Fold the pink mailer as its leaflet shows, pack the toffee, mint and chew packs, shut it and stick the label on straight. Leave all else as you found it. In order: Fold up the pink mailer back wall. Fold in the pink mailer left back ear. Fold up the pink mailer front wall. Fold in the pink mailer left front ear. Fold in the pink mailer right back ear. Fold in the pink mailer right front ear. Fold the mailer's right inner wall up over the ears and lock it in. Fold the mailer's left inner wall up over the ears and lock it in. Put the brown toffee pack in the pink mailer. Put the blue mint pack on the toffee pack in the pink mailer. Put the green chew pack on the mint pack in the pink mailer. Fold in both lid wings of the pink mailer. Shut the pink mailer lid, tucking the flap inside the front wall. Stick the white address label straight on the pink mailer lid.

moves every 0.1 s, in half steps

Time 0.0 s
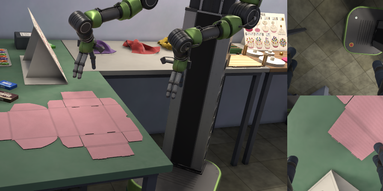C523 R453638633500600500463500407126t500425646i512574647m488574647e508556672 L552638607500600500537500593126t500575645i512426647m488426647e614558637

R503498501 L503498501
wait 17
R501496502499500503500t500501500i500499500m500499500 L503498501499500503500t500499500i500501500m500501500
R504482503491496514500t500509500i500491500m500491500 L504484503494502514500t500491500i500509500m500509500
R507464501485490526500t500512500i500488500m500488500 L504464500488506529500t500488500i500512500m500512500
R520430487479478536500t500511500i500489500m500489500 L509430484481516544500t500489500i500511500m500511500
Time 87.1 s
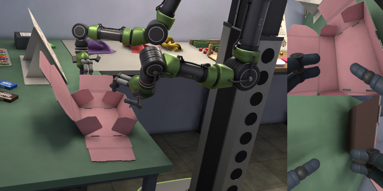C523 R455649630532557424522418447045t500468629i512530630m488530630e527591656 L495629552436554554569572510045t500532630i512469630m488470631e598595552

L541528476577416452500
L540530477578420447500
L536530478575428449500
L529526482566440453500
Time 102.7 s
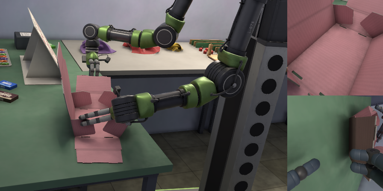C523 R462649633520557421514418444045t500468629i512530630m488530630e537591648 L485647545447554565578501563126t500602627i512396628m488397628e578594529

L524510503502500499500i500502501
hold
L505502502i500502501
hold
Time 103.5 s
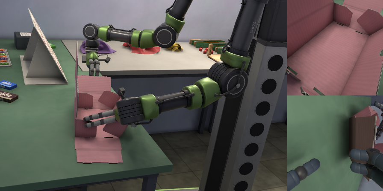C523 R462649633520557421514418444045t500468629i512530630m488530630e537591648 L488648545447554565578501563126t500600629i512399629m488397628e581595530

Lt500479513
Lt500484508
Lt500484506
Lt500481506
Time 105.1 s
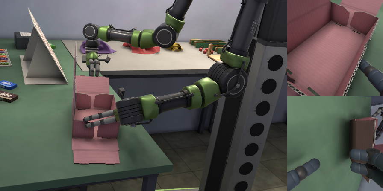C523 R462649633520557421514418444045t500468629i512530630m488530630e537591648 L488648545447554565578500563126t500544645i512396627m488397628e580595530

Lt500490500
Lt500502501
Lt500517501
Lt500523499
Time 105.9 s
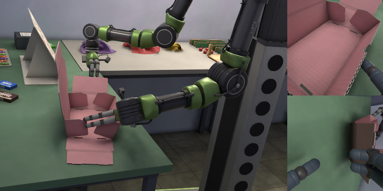C523 R462649633520557421514418444045t500468629i512530630m488530630e537591648 L488648545447554565578500563126t500552645i512397628m488397628e580595530

Lt500497500
hold
hold
Lt500517501i500526516m500520514
Lt500547487i500518511m500512508
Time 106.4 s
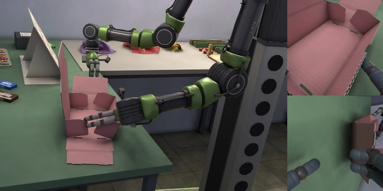C523 R462649633520557421514418444045t500468629i512530630m488530630e537591648 L488648545447554565578500563126t500559646i512408636m488406635e580595530

Lt500543486i500508505m500503501
Lt500534482i500492495m500489492
Lt500516488i500489492
Li500488491
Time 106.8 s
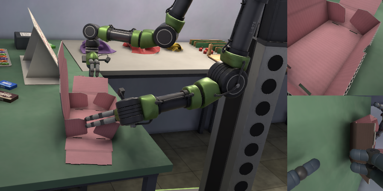C523 R462649633520557421514418444045t500468629i512530630m488530630e537591648 L488648545447554565578500563126t500600629i512407635m488400630e580595530

Li500489491m500498498
hold
Lt500502498i500492493
Li500493494
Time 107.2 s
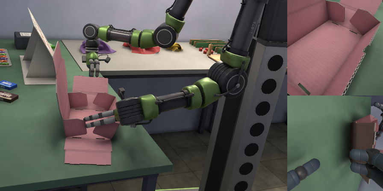C523 R462649633520557421514418444045t500468629i512530630m488530630e537591648 L488648545447554565578500563126t500601629i512399629m488399629e580595530

L499498498i500493494
L497494495
L492488493502502499500
L485484492
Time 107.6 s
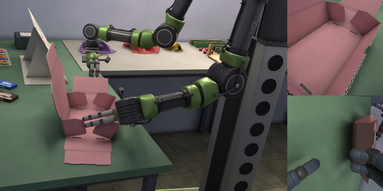C523 R462649633520557421514418444045t500468629i512530630m488530630e537591648 L487647544447554565578500563126t500600629i512395626m488399629e580594530

L480482493501502497500i500498498
L477482494i500499499
L478482496
L478480496502500499500i500500499
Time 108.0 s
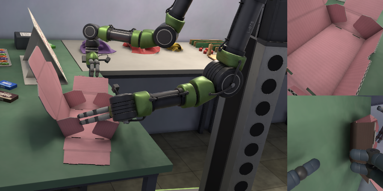C523 R462649633520557421514418444045t500468629i512530630m488530630e537591648 L483644543448555566578499562126t500600629i512395626m488399629e576594528

L475480495i500502501
L469482494504500498500i500502501
L468486495
L478492496i500498499
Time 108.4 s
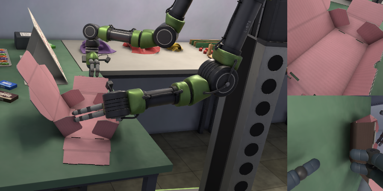C523 R462649633520557421514418444045t500468629i512530630m488530630e537591648 L478642543449554567578497562126t500600629i512400630m488399629e571593527

hold
L497498499
hold
hold
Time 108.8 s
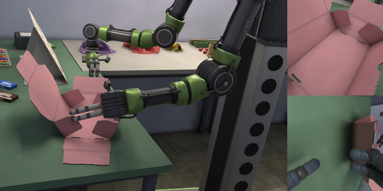C523 R462649633520557421514418444045t500468629i512530630m488530630e537591648 L477642543449554567578497562126t500600629i512397629m488399629e570593526

L478504496500502500500
L453510493501504497500
L439520492
L444526494503504496500
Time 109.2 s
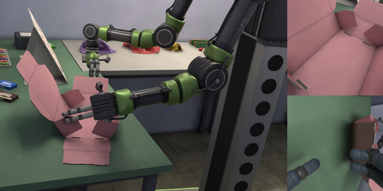C523 R462649633520557421514418444045t500468629i512530630m488530630e537591648 L469644542451554568579496561126t500600629i512397629m488399629e562590523

L464526497503502496500
L486518499
L507508501501500497500
L520500503501500497500
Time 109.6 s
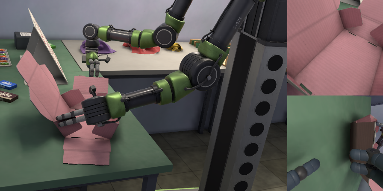C523 R462649633520557421514418444045t500468629i512530630m488530630e537591648 L467647541452554569580494560126t500600629i512396628m488399629e555588521

L527496504503498496500
L528494505503496496500i500502501m500499499
L528496505504496495500
L528496505
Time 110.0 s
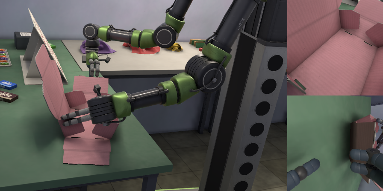C523 R462649633520557421514418444045t500468629i512530630m488530630e537591648 L470646542451554569579493561126t500600629i512398628m488399629e560589523

L530500505i500502501
L529502503
L528506501502502499500
L525510500498504501500i500499499
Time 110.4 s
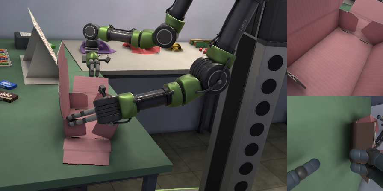C523 R462649633520557421514418444045t500468629i512530630m488530630e537591648 L474646542451554569579493561126t500600629i512400630m488399629e564591524

L522514499497506504500
L518516499496506505500
L512514498496504505500i500498499
L508514498496502505500
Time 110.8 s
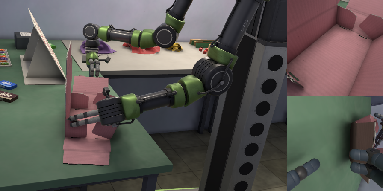C523 R462649633520557421514418444045t500468629i512530630m488530630e537591648 L477648542451554568581499559126t500600629i512396628m488399629e566592524

Li500500499
Li500501501
Li500502501
L503504501501500497500
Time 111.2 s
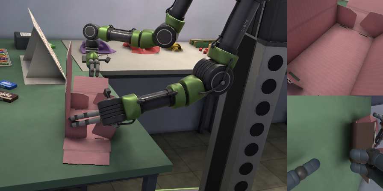C523 R462649633520557421514418444045t500468629i512530630m488530630e537591648 L477648542450554568581501559126t500600629i512397628m488399629e567592525

hold
hold
hold
hold
L504506500i500499499
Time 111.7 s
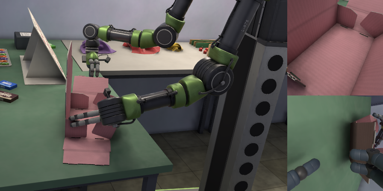C523 R462649633520557421514418444045t500468629i512530630m488530630e537591648 L476648542450554567581502559126t500600629i512399629m488399629e567592525

L505508502
hold
L505510502i500499499
hold
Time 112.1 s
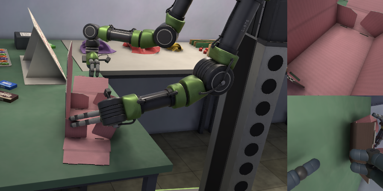C523 R463649633520557421514418444045t500468629i512530630m488530630e537591648 L477649542449554567581503559126t500600629i512397628m488399629e567592525

hold
hold
Lt500496504i500502501
Lt500479513
hold
